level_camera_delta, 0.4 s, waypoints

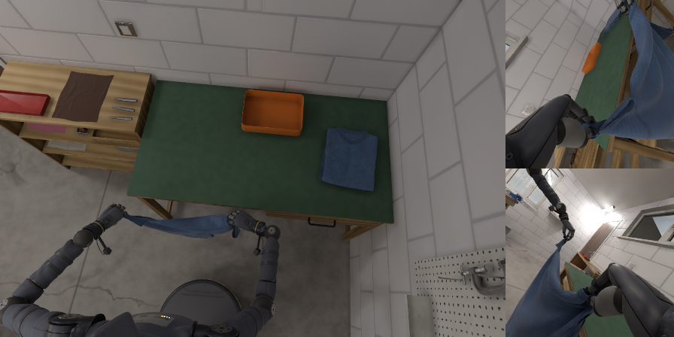R -101 1449 293, -58 77 26, -70 -64 31, 0, tips 10 47 122, 21 46 124, 3 52 128, -13 47 122, -27 49 110. L -600 1407 323, -6 90 44, -75 25 -62, 0, tips 16 -43 123, 22 -54 127, 4 -47 125, -13 -47 121, -27 -49 110. Base. Camera 2361, 0 93 36, 100 0 0

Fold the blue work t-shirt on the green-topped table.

R500500500500500500501t511536476i496478487m503482490r500500500l500500500 L498489500498492479500t506460474i496531484m502512492r500500500 B500500500
